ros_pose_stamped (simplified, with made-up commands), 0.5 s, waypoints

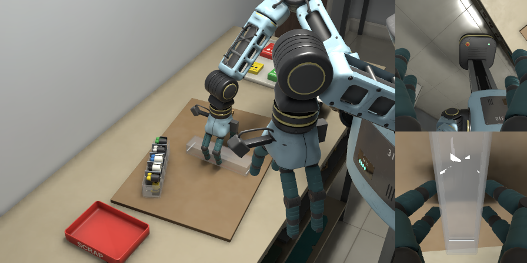R 331 -405 43, 1 0 -100, -76 -65 -1, 49, tips 19 -32 131, 19 33 131, -19 33 132, -19 -33 132. L 462 197 474, 0 0 -100, 0 -100 0, 112, tips 19 66 131, 19 -66 131, -19 -66 131, -19 66 131. Base. Camera 766 705 1040, -25 -75 -61, -95 32 0
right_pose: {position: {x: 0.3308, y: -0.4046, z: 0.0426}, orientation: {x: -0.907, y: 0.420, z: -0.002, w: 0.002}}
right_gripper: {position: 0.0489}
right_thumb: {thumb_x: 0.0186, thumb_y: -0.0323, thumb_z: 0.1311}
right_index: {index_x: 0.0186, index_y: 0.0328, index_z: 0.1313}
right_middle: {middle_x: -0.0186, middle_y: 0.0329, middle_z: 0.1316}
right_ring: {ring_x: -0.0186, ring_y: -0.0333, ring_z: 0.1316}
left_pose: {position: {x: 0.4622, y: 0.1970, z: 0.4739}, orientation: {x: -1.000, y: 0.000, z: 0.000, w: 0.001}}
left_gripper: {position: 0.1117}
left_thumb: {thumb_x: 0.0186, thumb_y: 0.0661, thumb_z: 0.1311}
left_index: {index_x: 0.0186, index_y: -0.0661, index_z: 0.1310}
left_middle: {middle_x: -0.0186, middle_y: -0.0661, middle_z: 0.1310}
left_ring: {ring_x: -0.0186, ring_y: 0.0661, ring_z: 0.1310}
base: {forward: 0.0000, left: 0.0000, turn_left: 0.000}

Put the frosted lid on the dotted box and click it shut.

right_pose: {position: {x: 0.3307, y: -0.4045, z: 0.0424}, orientation: {x: -0.907, y: 0.420, z: -0.002, w: 0.002}}
right_gripper: {position: 0.0285}
right_thumb: {thumb_x: 0.0186, thumb_y: -0.0068, thumb_z: 0.1230}
right_index: {index_x: 0.0186, index_y: -0.0048, index_z: 0.1169}
right_middle: {middle_x: -0.0186, middle_y: -0.0057, middle_z: 0.1171}
right_ring: {ring_x: -0.0186, ring_y: 0.0043, ring_z: 0.1173}
left_pose: {position: {x: 0.4622, y: 0.1970, z: 0.4741}, orientation: {x: -1.000, y: 0.000, z: 0.000, w: 0.000}}
